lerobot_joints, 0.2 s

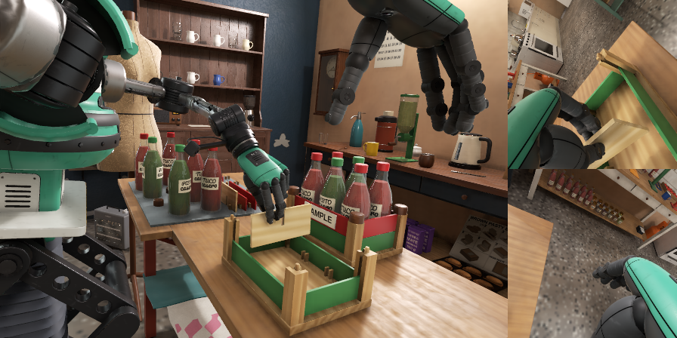R joints 70 117 -40 130 -87 74 -138, 354 -423 359, 0 1 -100, 94 -35 -1, 96, tips 15 -12 123, 21 106 124, 4 106 125, -13 107 122, -28 104 102. L joints 89 26 -97 114 54 -45 10, 405 -113 140, 33 -4 -94, -8 99 -7, 2, tips 15 -38 124, 23 -55 125, 7 -55 125, -10 -43 56, -22 -41 51. Torso joints 264. Base. Camera 78 -663 368, 45 87 -21, 89 -45 6
{"right_j1.pos": 69.7, "right_j2.pos": 117.3, "right_j3.pos": -40.0, "right_j4.pos": 129.9, "right_j5.pos": -87.5, "right_j6.pos": 73.8, "right_j7.pos": -137.7, "right_grip.pos": 100, "right_thumb_x.pos": 15.0, "right_thumb_y.pos": -12.0, "right_thumb_z.pos": 123.1, "right_index_x.pos": 21.1, "right_index_y.pos": 105.7, "right_index_z.pos": 124.2, "right_middle_x.pos": 4.0, "right_middle_y.pos": 106.2, "right_middle_z.pos": 125.3, "right_ring_x.pos": -12.5, "right_ring_y.pos": 106.7, "right_ring_z.pos": 121.6, "right_little_x.pos": -28.2, "right_little_y.pos": 104.4, "right_little_z.pos": 102.2, "left_j1.pos": 88.8, "left_j2.pos": 26.3, "left_j3.pos": -97.3, "left_j4.pos": 114.3, "left_j5.pos": 54.4, "left_j6.pos": -44.5, "left_j7.pos": 9.7, "left_grip.pos": 2, "left_thumb_x.pos": 14.7, "left_thumb_y.pos": -38.4, "left_thumb_z.pos": 124.4, "left_index_x.pos": 23.3, "left_index_y.pos": -54.5, "left_index_z.pos": 125.1, "left_middle_x.pos": 6.8, "left_middle_y.pos": -55.3, "left_middle_z.pos": 125.4, "left_ring_x.pos": -10.3, "left_ring_y.pos": -42.8, "left_ring_z.pos": 56.0, "left_little_x.pos": -21.8, "left_little_y.pos": -41.4, "left_little_z.pos": 50.8, "t1.pos": 264.0, "forward.pos": 0.0, "left.pos": 0.0, "turn_left.pos": 0.0}

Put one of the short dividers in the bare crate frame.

{"right_j1.pos": 69.7, "right_j2.pos": 117.3, "right_j3.pos": -40.0, "right_j4.pos": 130.0, "right_j5.pos": -87.5, "right_j6.pos": 73.8, "right_j7.pos": -137.7, "right_grip.pos": 100, "right_thumb_x.pos": 14.9, "right_thumb_y.pos": -11.9, "right_thumb_z.pos": 123.1, "right_index_x.pos": 21.1, "right_index_y.pos": 105.6, "right_index_z.pos": 124.3, "right_middle_x.pos": 3.9, "right_middle_y.pos": 106.2, "right_middle_z.pos": 125.3, "right_ring_x.pos": -12.6, "right_ring_y.pos": 106.7, "right_ring_z.pos": 121.6, "right_little_x.pos": -28.2, "right_little_y.pos": 104.3, "right_little_z.pos": 102.2, "left_j1.pos": 88.0, "left_j2.pos": 26.7, "left_j3.pos": -97.0, "left_j4.pos": 115.3, "left_j5.pos": 51.5, "left_j6.pos": -45.1, "left_j7.pos": 12.2, "left_grip.pos": 0, "left_thumb_x.pos": 16.1, "left_thumb_y.pos": -49.3, "left_thumb_z.pos": 121.1, "left_index_x.pos": 22.2, "left_index_y.pos": -49.0, "left_index_z.pos": 123.0, "left_middle_x.pos": 5.8, "left_middle_y.pos": -50.1, "left_middle_z.pos": 123.1, "left_ring_x.pos": -10.7, "left_ring_y.pos": -42.4, "left_ring_z.pos": 55.6, "left_little_x.pos": -21.4, "left_little_y.pos": -41.3, "left_little_z.pos": 50.7, "t1.pos": 264.0, "forward.pos": 0.0, "left.pos": 0.1, "turn_left.pos": 0.0}
